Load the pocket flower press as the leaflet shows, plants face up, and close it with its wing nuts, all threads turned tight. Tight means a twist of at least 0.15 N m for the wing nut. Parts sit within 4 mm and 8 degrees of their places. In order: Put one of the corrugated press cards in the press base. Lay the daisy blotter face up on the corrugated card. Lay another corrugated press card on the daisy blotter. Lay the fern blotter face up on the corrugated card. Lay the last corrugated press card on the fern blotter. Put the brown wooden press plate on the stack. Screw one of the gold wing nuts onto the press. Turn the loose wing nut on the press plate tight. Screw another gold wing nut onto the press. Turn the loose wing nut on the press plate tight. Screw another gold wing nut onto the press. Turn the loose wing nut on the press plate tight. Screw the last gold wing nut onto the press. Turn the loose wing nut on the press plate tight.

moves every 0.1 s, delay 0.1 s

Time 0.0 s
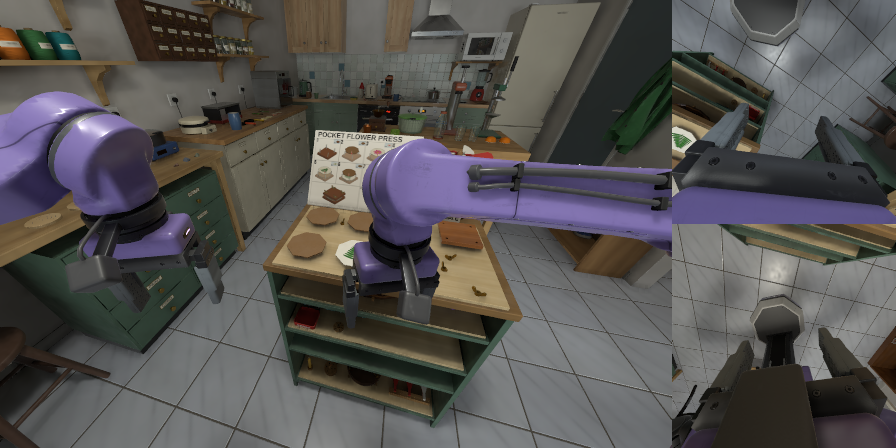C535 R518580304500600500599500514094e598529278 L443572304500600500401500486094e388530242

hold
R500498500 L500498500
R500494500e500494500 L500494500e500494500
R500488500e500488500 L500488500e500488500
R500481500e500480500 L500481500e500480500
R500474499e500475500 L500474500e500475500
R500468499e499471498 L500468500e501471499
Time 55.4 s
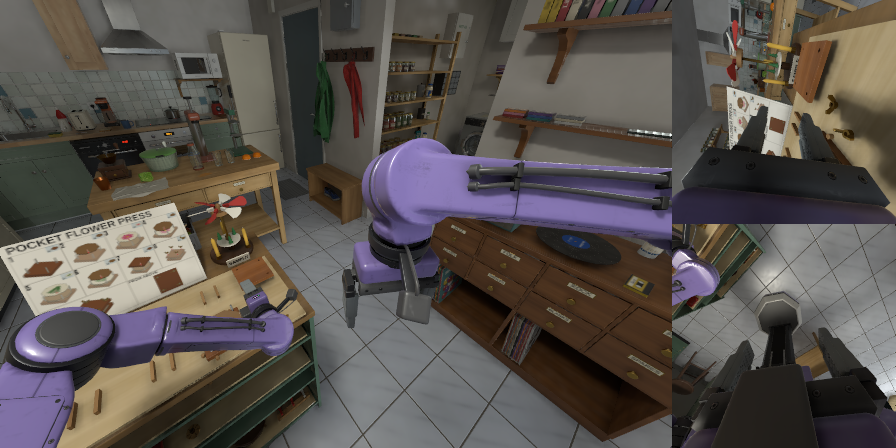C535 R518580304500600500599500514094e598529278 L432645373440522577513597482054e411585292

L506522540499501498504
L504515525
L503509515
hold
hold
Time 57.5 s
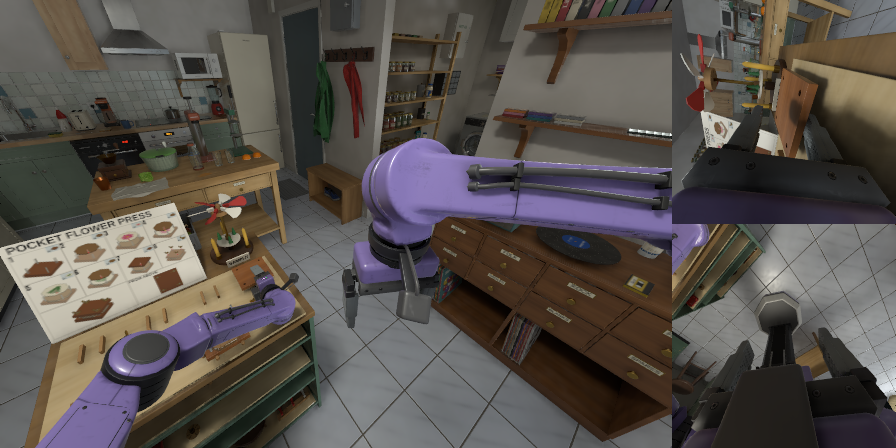C535 R518580304500600500599500514094e598529278 L428657396442524578514597481058e422599293

L499500500500500500460
L499500500500500500460
L500499500500500500482
hold
hold
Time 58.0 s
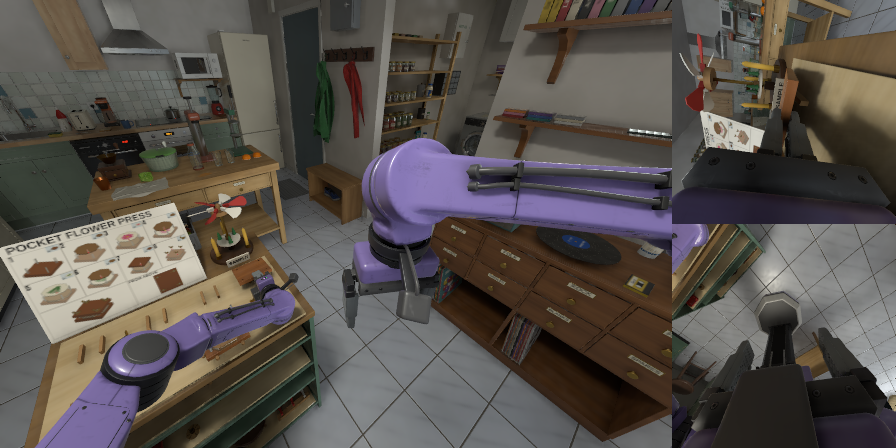C535 R518580304500600500599500514094e598529278 L428657396442524578514597480011e422599293

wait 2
L500500500500500500500
L500498498
L499490491501500501500
L499479481502500502500e477483498
L498466466504500503500
L496457452505500503500
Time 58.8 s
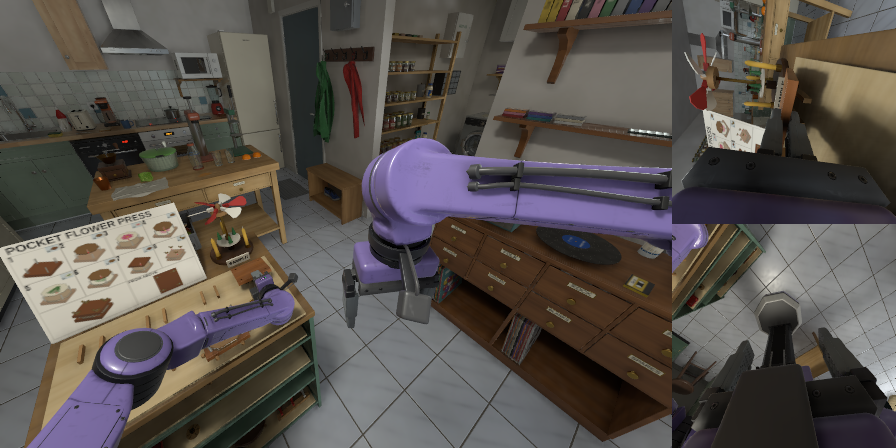C535 R518580304500600500599500514094e598529278 L427654392442523578513597481011e416595292

L495456439506499504500
L494462430507499505500
L494475424508499506500
L494489421508499506500e489471494
L493506423508499506500e501483500
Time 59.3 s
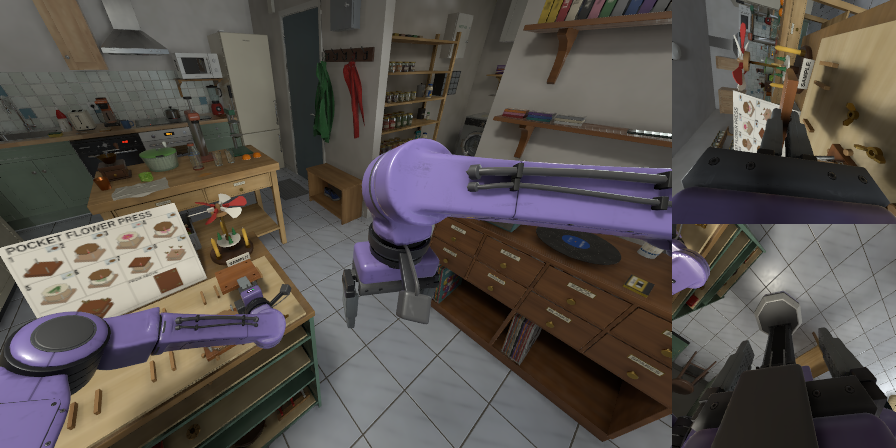C535 R518580304500600500599500514094e598529278 L426639367441512580507599490011e403578288

L493519428507498506500
L494525440506499505500
L496525454505499503500
L498519470
L499513482502499501500
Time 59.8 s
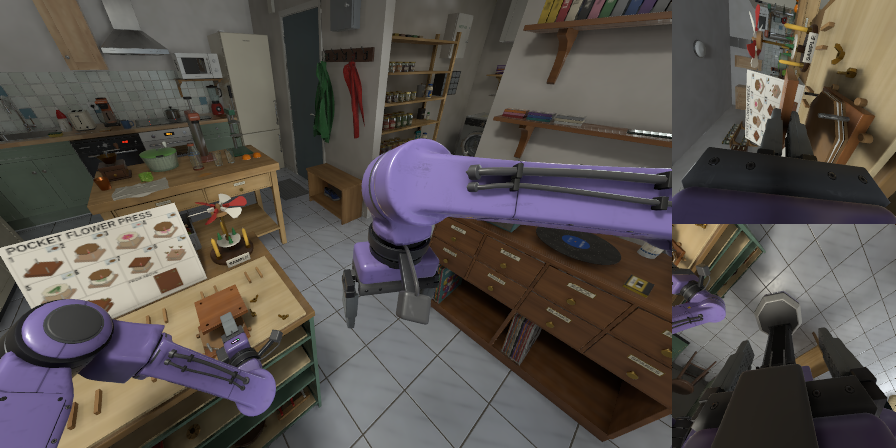C535 R518580304500600500599500514094e598529278 L424646342440502580501600498011e410577291

L500507491
L500504495
hold
hold
L500500500
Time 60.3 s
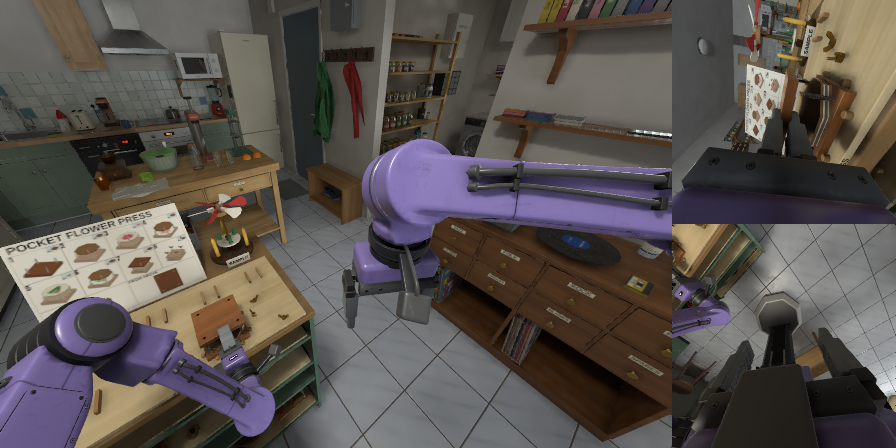C535 R518581304500600500599500514094e598529278 L424649338439501580500600499011e412578292

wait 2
L500502500501500501500
L500505500
L500507500502500500500
L499508500501500500500
L499508499
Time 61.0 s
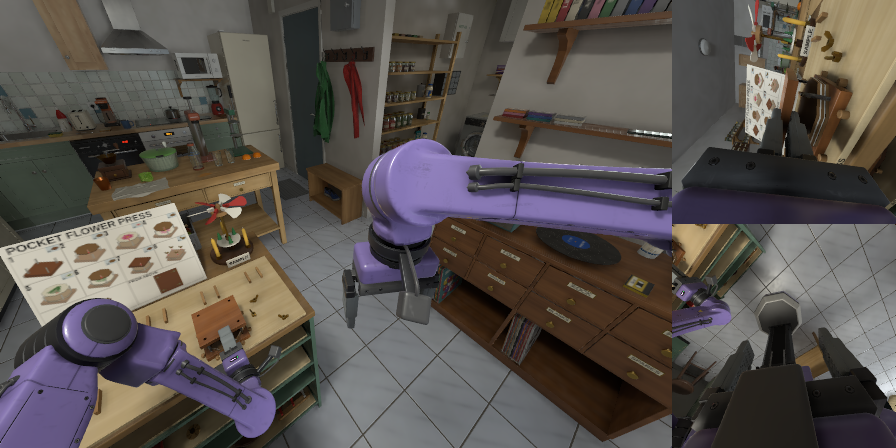C535 R518581304500600500599500514094e598529278 L424651339439499580500600500011e413580293

L500508499
L500507499499500499500
L500507500497500498500
L500508500495500496500
L500509500494500495500
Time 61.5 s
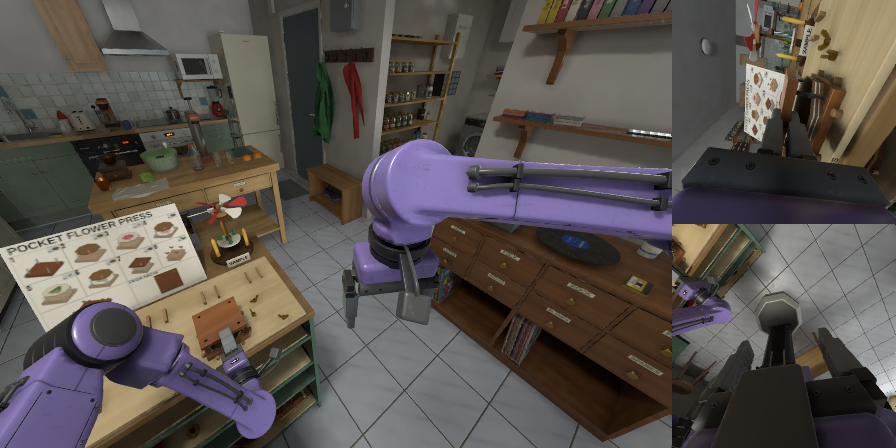C535 R518581304500600500599500514094e597529279 L423652339439499580500600501011e412581293

hold
hold
L500508500496500497500
hold
hold
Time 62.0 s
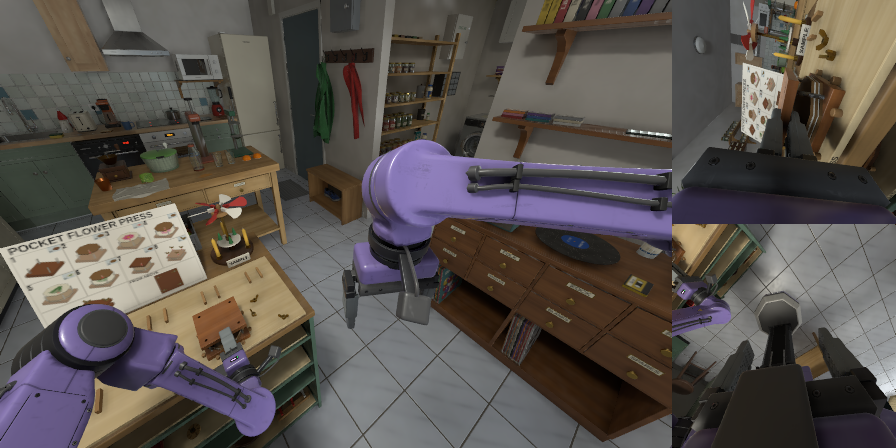C535 R518581304500600500599500514094e597529279 L423652340439502580502600498011e410581293

L500501500
L500494500
L500491500499500499500
L500489500502500501500
L500491499504500503500
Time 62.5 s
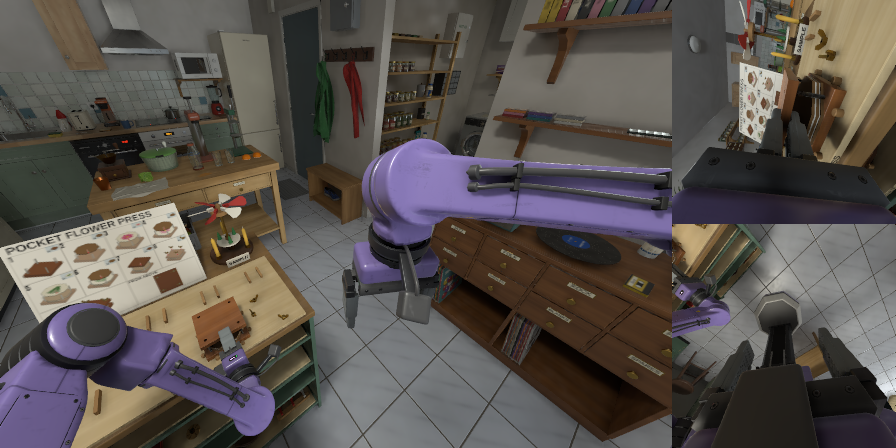C535 R518580304500600500599500514094e598529278 L424651338439505579504600496011e409579291

L501494499504500504500
L501498500503500503500
L500500500
hold
hold
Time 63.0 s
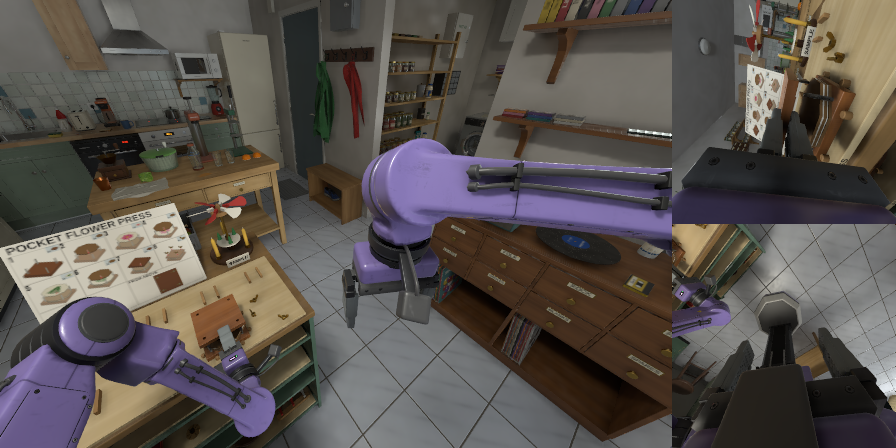C535 R518580304500600500599500514094e598529278 L424649338439500580500600500011e413578292

hold
hold
hold
hold
L499502500500500500500
L499504500499500499500
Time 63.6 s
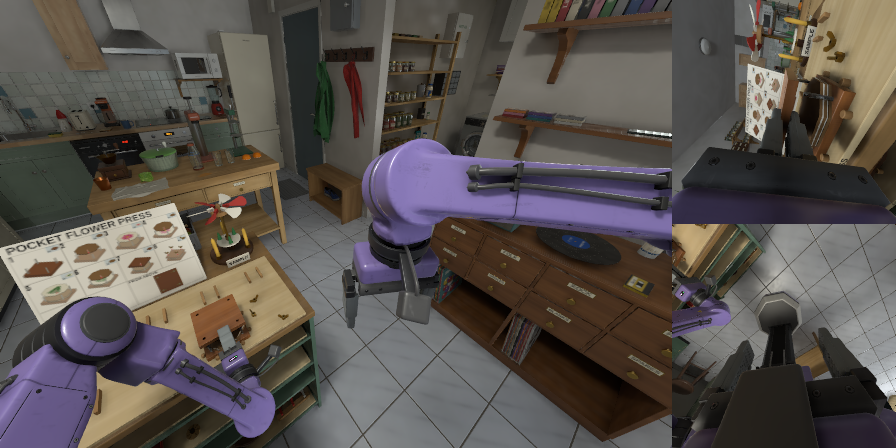C535 R518580304500600500599500514094e598529278 L423649338439500580500600500011e413578293

L499506500
L499508500
L500508500
L500508500499500500500
L500507500498500499500
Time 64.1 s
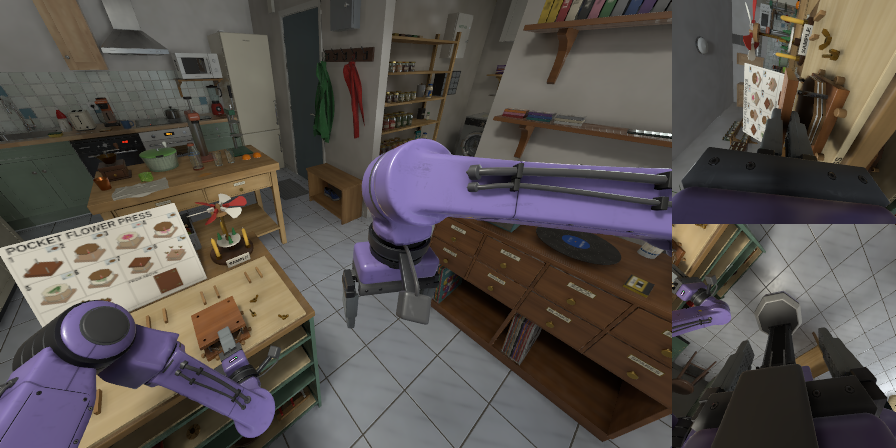C535 R518580304500600500599500514094e598529278 L423652338439501579501600499011e412580292

L500507500497500498500e488508495
L500508500495500497500e486507494
L500508500494500496500
L500508500494500496500
hold
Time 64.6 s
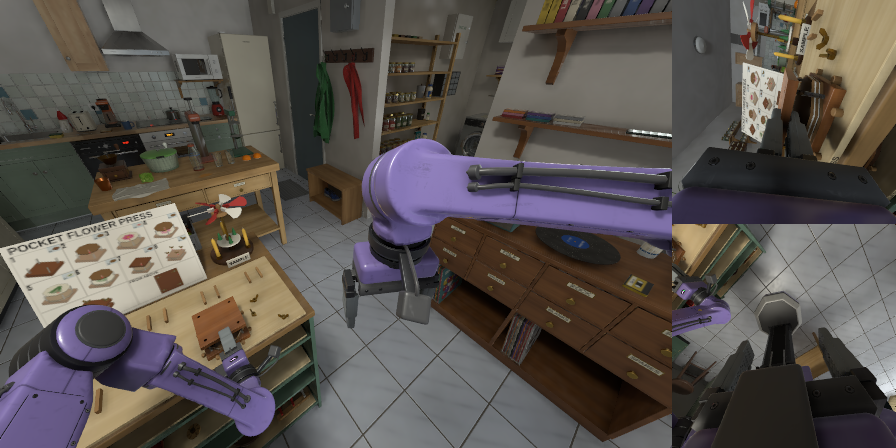C535 R518580304500600500599500514094e597529279 L423652340439503579502600498011e409581292

hold
hold
L500500500
L500494500
L500490500499500499500
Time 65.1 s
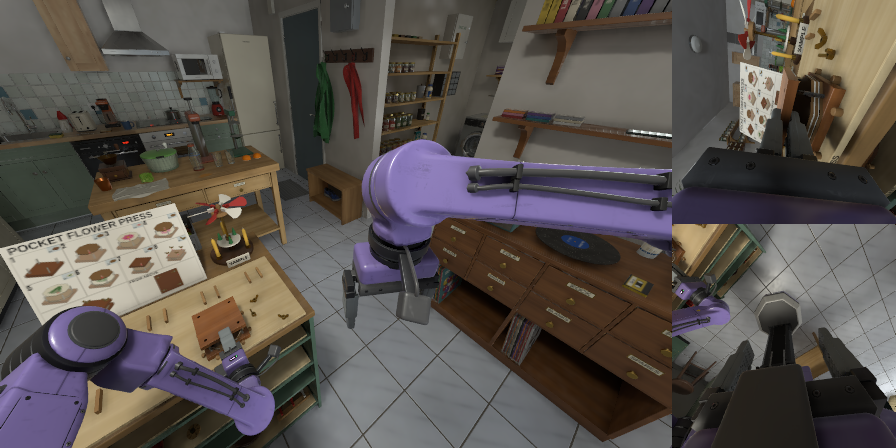C535 R518581304500600500599500514094e597529279 L423652339439505579503600496012e409581292

L500489500502500501500
L500491499504500503500
L501495499504500503500
hold
L500499500502500502500
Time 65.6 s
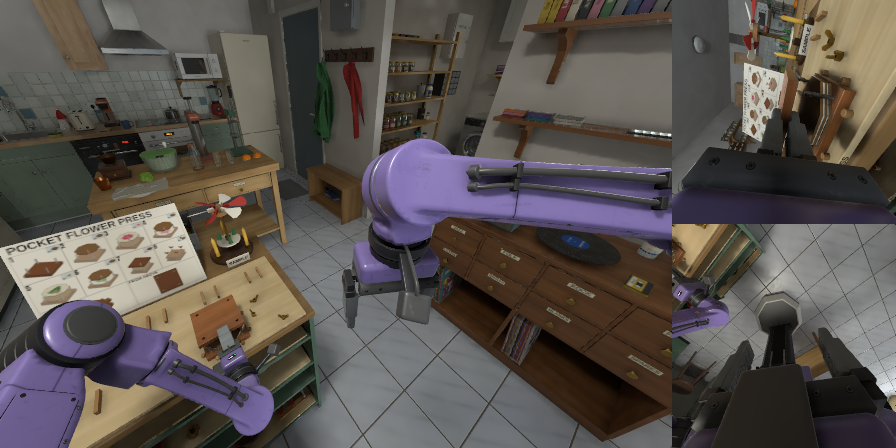C535 R518580304500600500599500514094e597529278 L423649339439502579501600498011e410578292

L499500500501500501500
hold
hold
hold
hold
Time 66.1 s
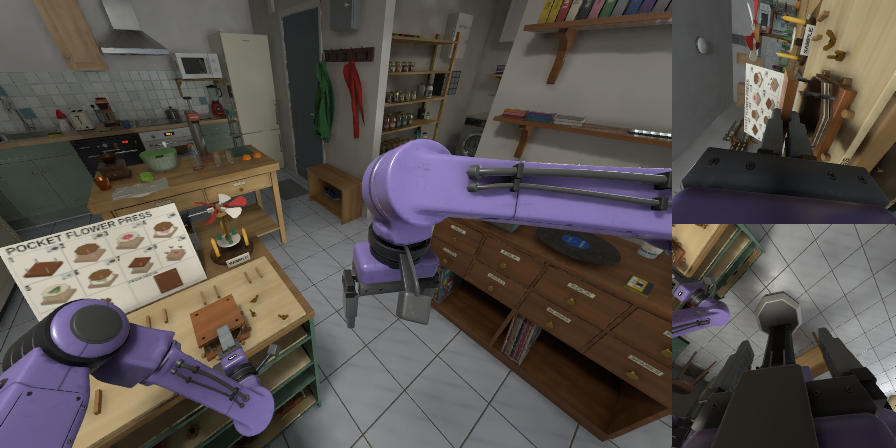C535 R518581304500600500599500514094e598529278 L423649338439501579501600499011e411578292

L500502501
L499505501
L499507501
L499508500
L500508500
L500508500
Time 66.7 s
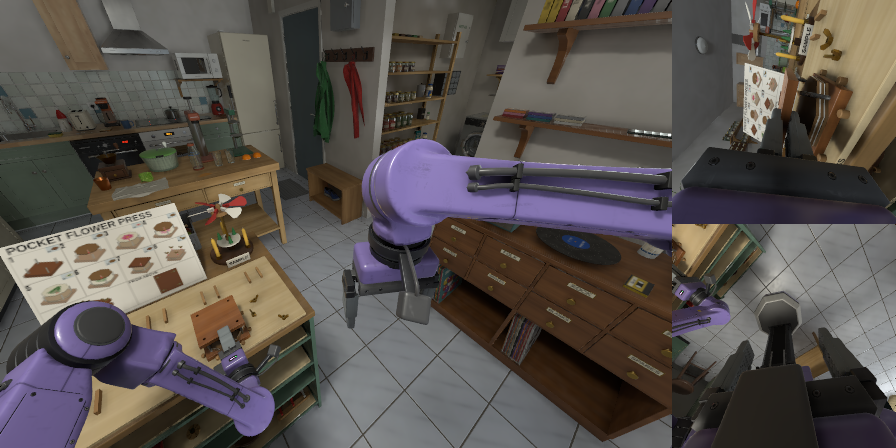C535 R518581304500600500599500514094e598529278 L423651339439501579501600499011e411580292

L500507500499500499500
L500507500497500498500
L500508500495500496500
L500508500494500495500
hold
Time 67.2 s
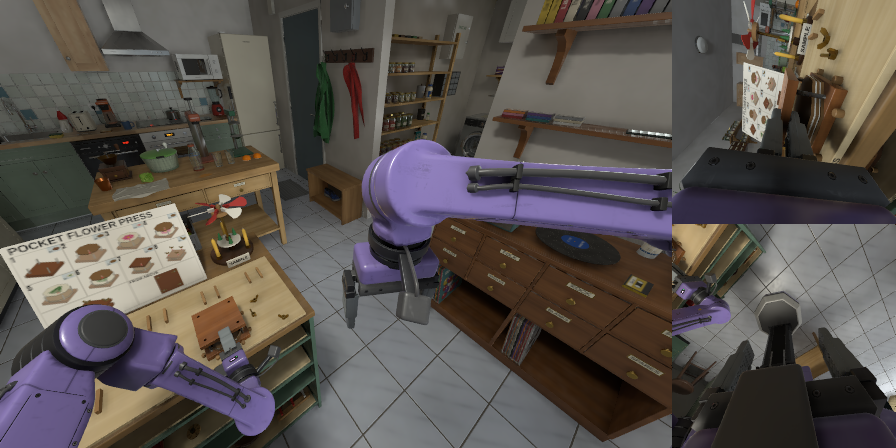C535 R518581304500600500599500514094e597529279 L422652340439502579501600499011e409581292

hold
L500508500
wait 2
L500501500
L500494500
L500490500498501499500
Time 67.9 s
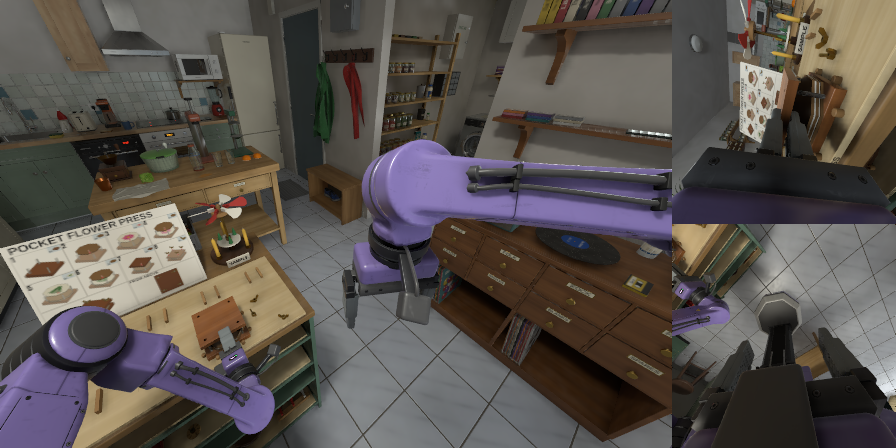C535 R518581304500600500599500514094e597529279 L422652339439505579503600496012e408580291

L500489500502501501500
L500492499504500503500
L501495499504500503500
L501497500503500503500
hold
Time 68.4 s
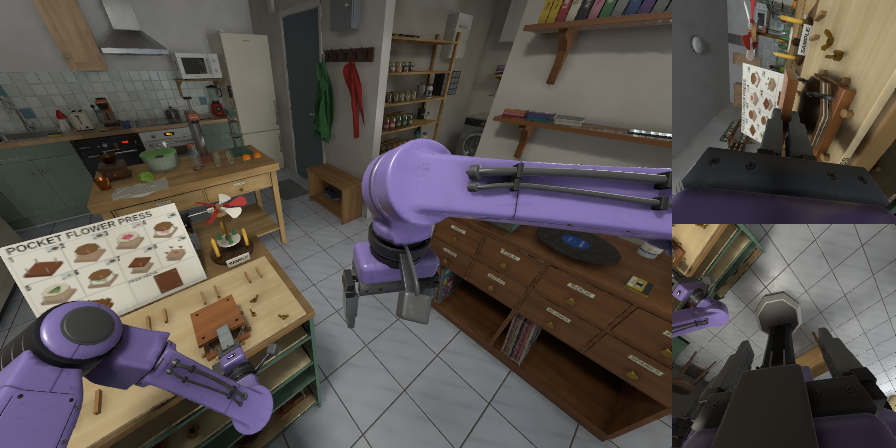C535 R518580304500600500599500514094e598529278 L423649339439503580502600498011e410578292

hold
hold
hold
hold
hold
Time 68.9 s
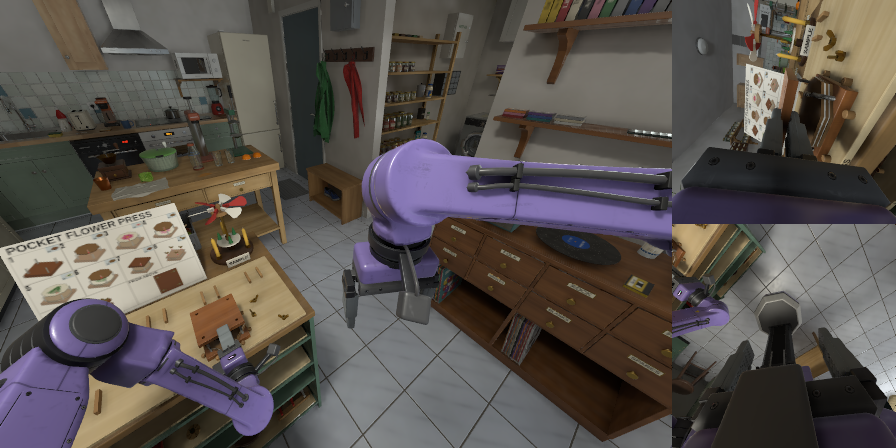C535 R518581304500600500599500514094e598529278 L423649339440501580501600499011e411578292

hold
L499503500
L498505500
L498507500
L499508500
L500508500
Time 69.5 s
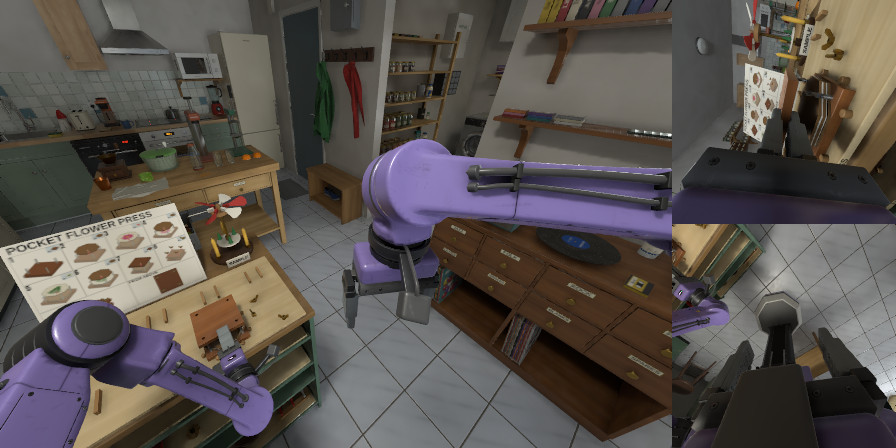C535 R518581304500600500599500514094e598529278 L422651339439501580501600499011e411579292

L501508500
L501507500499500499500
L500507500497500498500
L500508500495500496500e484506493
L500508500494500495500
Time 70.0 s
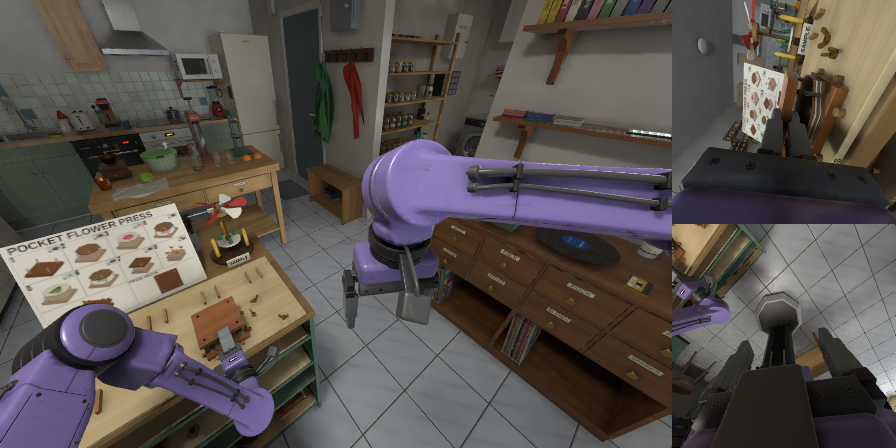C535 R518581304500600500599500514094e597529279 L422652340439501580501600499011e410581293

hold
hold
hold
hold
L500501500496500498500
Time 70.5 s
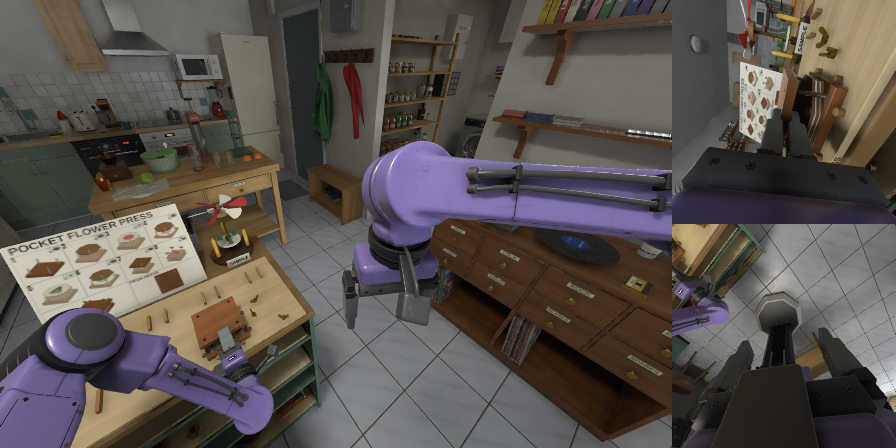C535 R518581304500600500599500514094e597529279 L422653340439504579503600497012e408582292

L500494500
L500490500499500499500
L500489500502500501500
L500491500504500503500
L501495499504500503500
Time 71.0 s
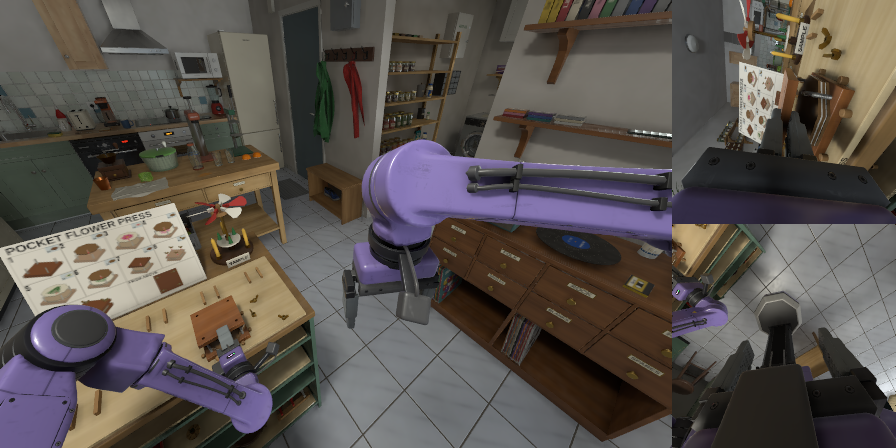C535 R518581304500600500599500514094e598529278 L422650339439505579503600497011e408579290

L501498500503500503500
hold
hold
hold
hold
